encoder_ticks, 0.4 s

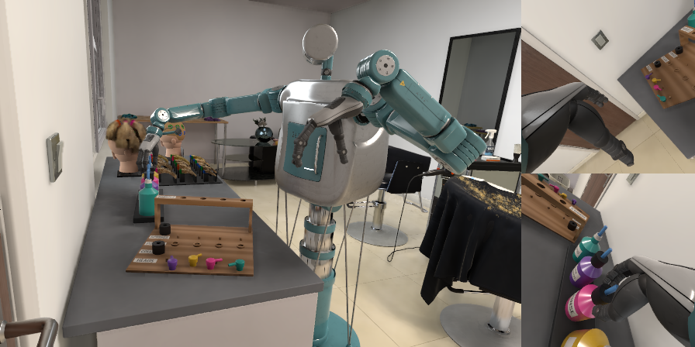R joints 70 65 -73 70 107 -52 -43, 539 -444 146, -1 -1 -100, 81 59 -1, 44, tips 15 17 124, 24 76 125, 6 76 125. L joints 39 69 -4 117 76 -91 14, 438 381 339, 0 0 -100, -97 26 0, 96, tips 15 12 123, 21 -106 124, 4 -106 125. Torso joints 365. Base. Camera 976 883 476, -58 -78 -24, -81 59 6
2844,2793,1216,2840,3264,1458,1555,44,15,17,124,24,76,125,6,76,125,2497,2828,2004,3375,2918,1013,2213,96,15,12,123,21,-106,124,4,-106,125,365,0,0,2048

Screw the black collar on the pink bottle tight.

2888,2630,1272,2511,3350,1150,1070,34,15,22,124,23,71,125,6,71,125,2496,2829,2006,3377,2919,1012,2214,96,15,12,123,21,-106,124,4,-106,125,365,0,0,2048
